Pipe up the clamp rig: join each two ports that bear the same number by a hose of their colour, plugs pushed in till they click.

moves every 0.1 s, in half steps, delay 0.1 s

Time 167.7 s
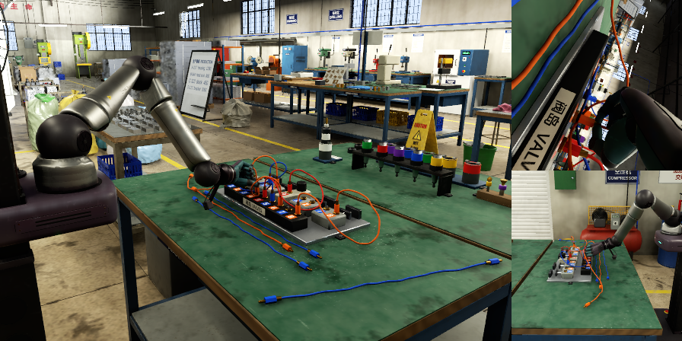C516 R501606582591533525474499597000t517538605i518557607m506543569r490542560l479539554e414515560

Rt501490503i499508501m500500502r500500502l500500504
Rt500497501m500500502r500500502
Rt500501499i500500501m500500504r500500502
Rt500502499i500498500m500500503r500500502
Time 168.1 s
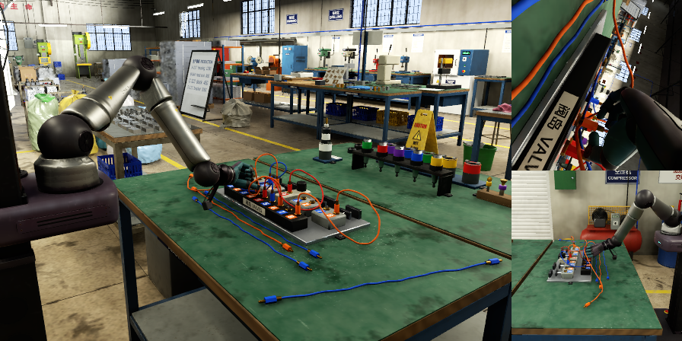C516 R501607582591534524474500597012t517528607i517566608m506543572r490541564l479539559e414515560

Rr500500502
R500498497
R503492497
R506488498
R506488498
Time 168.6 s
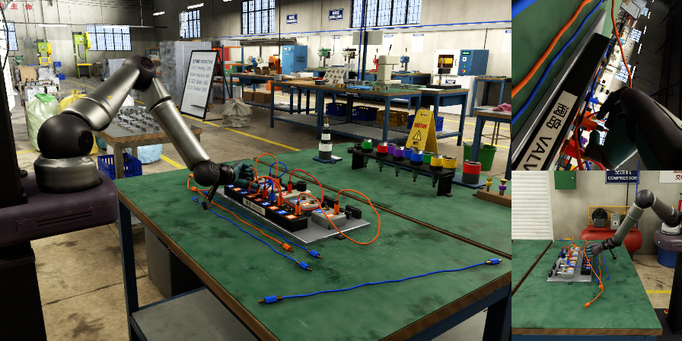C516 R501606582591534524474500597009t518530606i518564608m506543574r490541566l479539559e414514560

hold
hold
hold
Rr500499500
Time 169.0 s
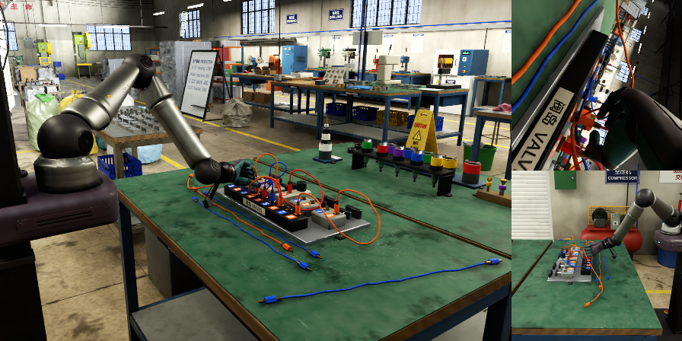C516 R502605582591534524474500597009t518530606i518564608m506543574r490540566l479539559e414514560

R500498497
Rt500504500i501495500
hold
Rt500504500i501495500
Ri500495500
Rt500502500i500495500
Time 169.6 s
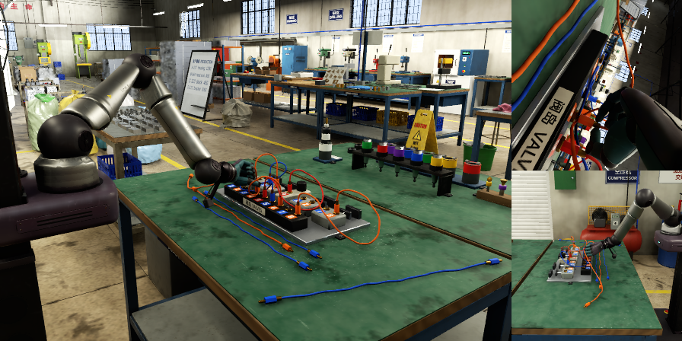C516 R502605582591534524474500597002t518534607i519559608m506543574r490540566l479539559e414514559

Rt500502500i500495500
Rt500503500i500499500
Rt501508495i502490494m500500499r500501499l500500499
Rt502519487i504481486m500500497r500500497l500500497
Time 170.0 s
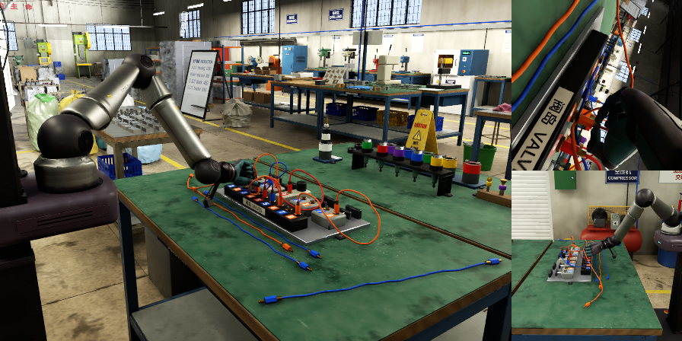C516 R502605582591534524474500597000t518536607i519556608m506543574r490540566l479539559e414514559

Rt504525481i506475480l501500497
Rm500500497r500500497
Rm500500497r500500497l501501498
Rm500500497l501501498
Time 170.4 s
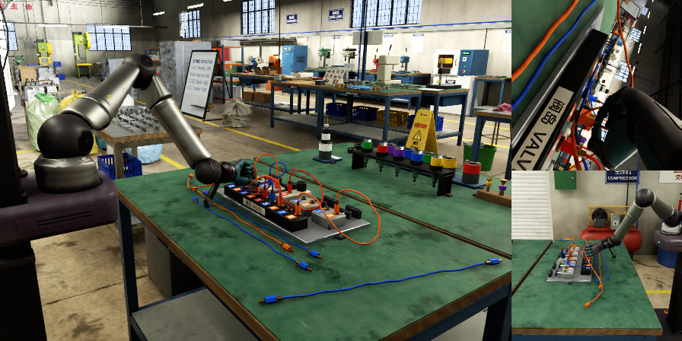C516 R502605582591534524474500597000t518538605i519554607m506543570r490540562l479539556e414514559

Rt504524483i506476481m500500497r500500497l500500498
Rm500500497l500500498
Rm500500497r500501497l500500498
hold
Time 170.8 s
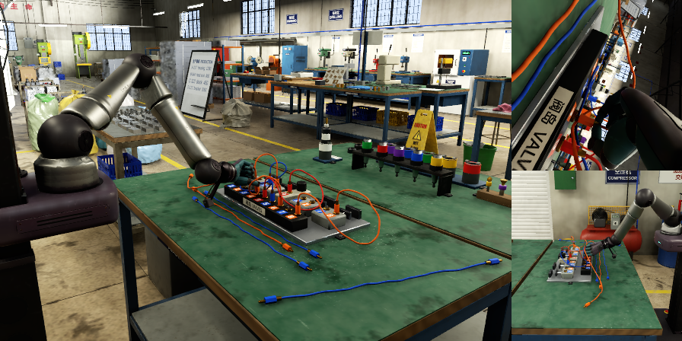C516 R502605582591534524474500597000t518538605i519554607m507543566r491540559l479540553e414513559

Rt504524482i506475480m500501497l500501498
Rr499501498
R499494498
R499486498t504524483i506476481m500501499r499501499l500501499
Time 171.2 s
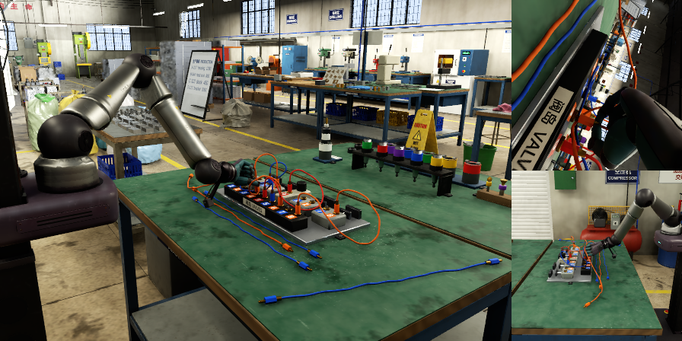C516 R502605582591534524474500597000t518538605i519554608m507544563r490541557l478541551e414513559

R499478498
R499470498
R499464498t503523483r500502499e486478493
R499462498502500499500
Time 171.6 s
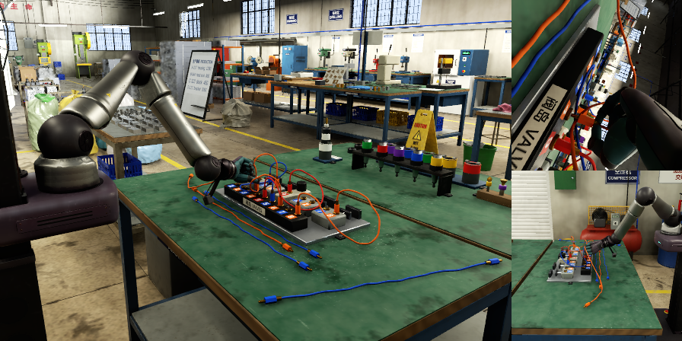C516 R502602582591534524474500597000t518538605i519554608m507545563r490542556l478542551e413510558

R499456498
R497448500502500496500
R497442500
R497440500502500496500
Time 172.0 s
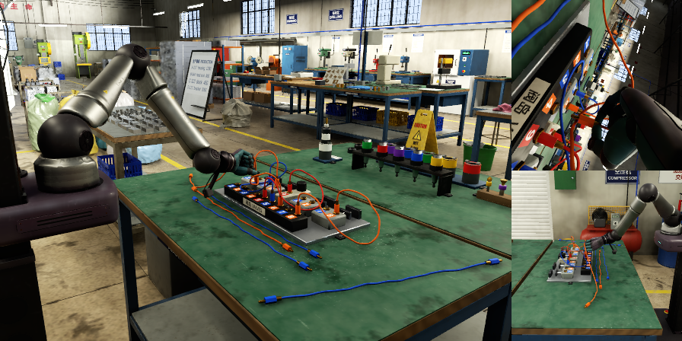C516 R502594583591532525474500597000t518538605i519554608m507545563r490543556l478542551e410505557

R497450500
R499468498
hold
hold
